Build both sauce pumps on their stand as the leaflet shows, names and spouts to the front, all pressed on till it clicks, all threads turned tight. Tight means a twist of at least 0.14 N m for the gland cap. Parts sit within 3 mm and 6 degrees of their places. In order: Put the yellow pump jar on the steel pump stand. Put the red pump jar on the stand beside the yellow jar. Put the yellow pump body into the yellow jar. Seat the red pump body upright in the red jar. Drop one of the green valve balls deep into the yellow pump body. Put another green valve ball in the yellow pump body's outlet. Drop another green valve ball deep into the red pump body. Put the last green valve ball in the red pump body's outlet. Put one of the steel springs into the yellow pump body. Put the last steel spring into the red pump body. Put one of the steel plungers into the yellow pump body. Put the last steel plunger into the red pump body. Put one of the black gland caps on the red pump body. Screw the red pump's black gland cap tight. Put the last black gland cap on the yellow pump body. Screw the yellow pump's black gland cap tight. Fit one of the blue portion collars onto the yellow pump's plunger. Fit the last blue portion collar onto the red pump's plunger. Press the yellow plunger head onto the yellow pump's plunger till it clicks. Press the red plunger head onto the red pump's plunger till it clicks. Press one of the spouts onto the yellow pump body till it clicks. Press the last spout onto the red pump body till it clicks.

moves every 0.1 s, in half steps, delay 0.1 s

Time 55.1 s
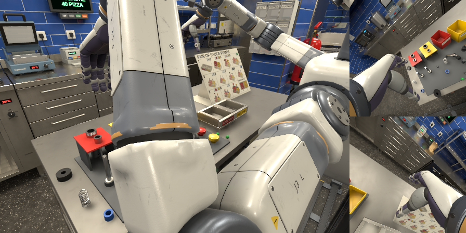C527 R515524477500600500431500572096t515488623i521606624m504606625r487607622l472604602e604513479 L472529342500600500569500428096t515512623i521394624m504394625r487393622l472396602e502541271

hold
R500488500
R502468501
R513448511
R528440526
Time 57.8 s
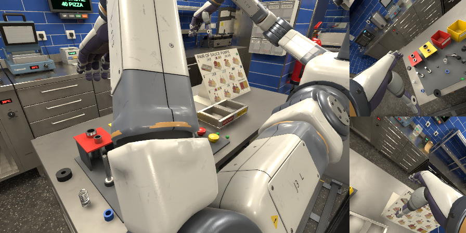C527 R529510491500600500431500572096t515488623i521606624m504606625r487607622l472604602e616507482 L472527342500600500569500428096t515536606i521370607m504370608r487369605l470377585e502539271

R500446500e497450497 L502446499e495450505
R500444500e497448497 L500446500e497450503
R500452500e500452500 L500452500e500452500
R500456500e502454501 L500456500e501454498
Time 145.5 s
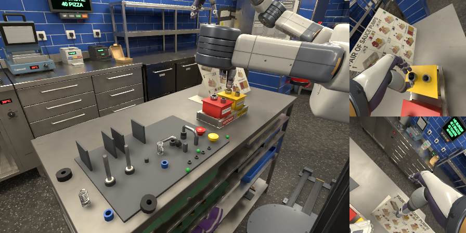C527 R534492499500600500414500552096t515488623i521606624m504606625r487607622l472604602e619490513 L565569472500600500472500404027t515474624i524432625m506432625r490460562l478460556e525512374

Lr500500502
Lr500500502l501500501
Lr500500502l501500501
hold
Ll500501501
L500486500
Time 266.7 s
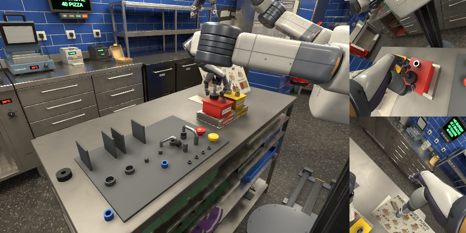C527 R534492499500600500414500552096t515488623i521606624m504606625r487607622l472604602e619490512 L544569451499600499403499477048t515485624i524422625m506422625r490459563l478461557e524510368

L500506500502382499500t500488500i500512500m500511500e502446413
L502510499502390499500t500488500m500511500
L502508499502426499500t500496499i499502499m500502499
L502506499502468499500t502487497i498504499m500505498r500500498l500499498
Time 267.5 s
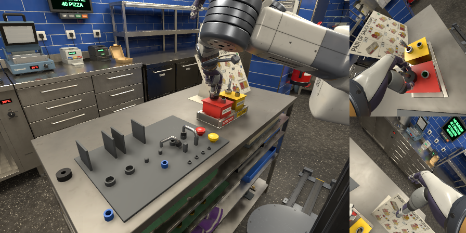C527 R534492499500600500414500552096t515488623i521606624m504606625r487607622l472604602e619490512 L544570451500600500453499412033t514477624i524429625m506429625r490460563l479461556e525498354

Lt504475493l500500498
L502504501500518500500r500500497l500500498
L502504499500554500500e488546524
L502506499500586500500
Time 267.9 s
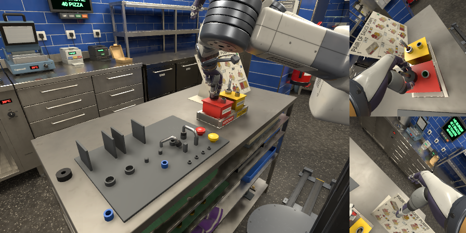C527 R534492499500600500414500552096t515488623i521606624m504606625r487607622l472604602e619490512 L544570451500600500450499414033t515478624i524430625m506429625r490460560l479461554e525499354

L502506499500602500500r500499498l500499499e493558566
L502504499500602500500
L502504499500604500500e510530591
L501506498500606500500r499499499l500499499
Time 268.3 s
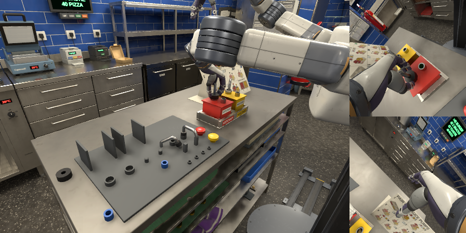C527 R534492499500600500414500552096t515488623i521606624m504606625r487607622l472604602e619490512 L544570451499600500409499458033t515477624i524430625m506429625r490459557l479460552e524509365

L501506498498604501500e523516593
L499506498498602501500
L499506498498604501500i498512497r500499499l500499499e532500582
L499506498498604499500
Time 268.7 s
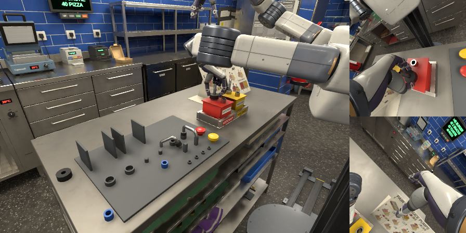C527 R534492499500600500414500552096t515488623i521606624m504606625r487607622l472604602e619490512 L544570451499600501404498527033t515477624i524430625m506429625r490458557l478459551e528513382

L499506498498604499500
L499504498498584499500e525498547
L499504498498548501500
L498504499500520500500
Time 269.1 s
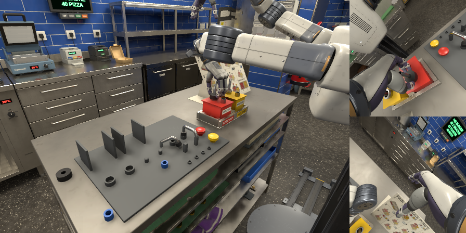C527 R534492499500600500414500552096t515488623i521606624m504606625r487607622l472604602e619490512 L544570451500600501440499580033t516477624i524430625m506430625r490458556l478458551e533513395

hold
hold
L498500501500500500500
hold
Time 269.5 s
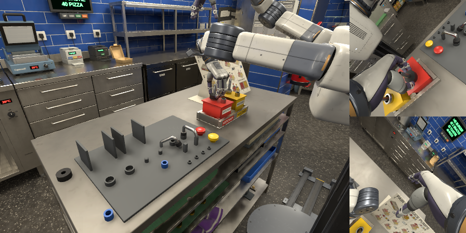C527 R534492499500600500414500552096t515488623i521606624m504606625r487607622l472604602e619490512 L544570451499600501447499585033t516477624i524430625m506430625r490458556l478458551e534512395

hold
hold
L500500500
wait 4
L499504498t501487498i499506499m500506499
Lt499500500i500501500m500501500
Lt500502500i500498500m500498500
L498502499498492501500t500503500i500495500m500496500
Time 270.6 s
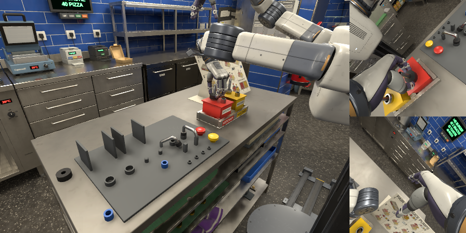C527 R534492499500600500414500552096t515488623i521606624m504606625r487607622l472604602e619490512 L544570451499600501447499585034t515479624i524429625m506429625r490458556l478458551e534512395

L498498501498458501500t500505500i500493500m500493500r500501502l500501501
L500492500500420500500t500505500m500493500r500503503l501503503e478500458
L500492500502398499500t500503500m500497500r500501506l500501504e469500438
L501496498501392498500i499499500r500501504l501501506e466498426
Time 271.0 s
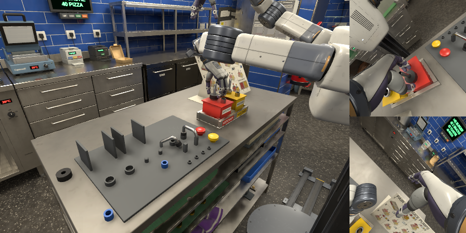C527 R534492499500600500414500552096t515488623i521606624m504606625r487607622l472604602e619490512 L544570451499600500426499568046t515484624i524423625m506422625r490459558l478459552e532513392

L502498499501392498500r500500503l501501505
L500498500499392498500t500499500r500500502l501501504e471494406
L500498500500390500500r500500502
L500500500502390499500r500500502e484474401
